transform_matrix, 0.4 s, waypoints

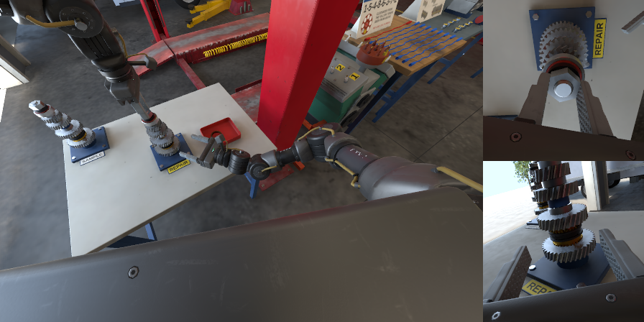R 512 125 101, 50 87 3, 87 -50 0, 79. L 569 230 238, 0 0 -100, -99 -10 0, 31. Base. Camera 115 -12 612, 49 -9 -86, -17 -98 0
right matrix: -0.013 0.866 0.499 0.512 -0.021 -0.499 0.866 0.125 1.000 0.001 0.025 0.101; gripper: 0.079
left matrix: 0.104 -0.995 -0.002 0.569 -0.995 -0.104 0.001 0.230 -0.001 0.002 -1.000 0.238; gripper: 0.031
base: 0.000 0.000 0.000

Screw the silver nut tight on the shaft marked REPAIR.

right matrix: -0.012 0.867 0.499 0.512 -0.021 -0.499 0.866 0.125 1.000 0.000 0.024 0.100
left matrix: -0.195 -0.981 -0.002 0.571 -0.981 0.195 0.001 0.229 -0.001 0.003 -1.000 0.238; gripper: 0.000
